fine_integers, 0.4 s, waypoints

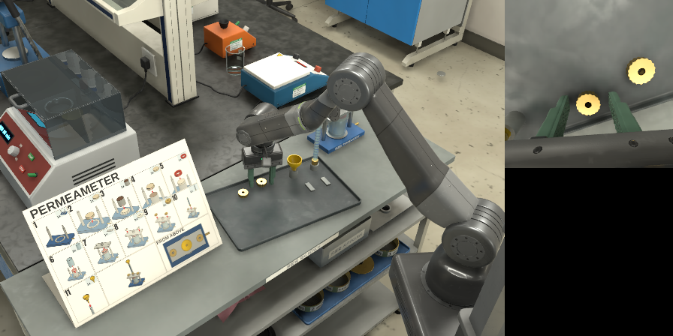R 467 445 20, 0 0 -100, -13 99 0, 50. Base. Camera -779 572 1140, 76 -6 -65, -7 -100 1
46684,44543,2015,-2093,31325,-19,4980,0,0,0

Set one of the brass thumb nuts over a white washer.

46641,44421,2025,-2088,31323,-10,980,1,8,-2
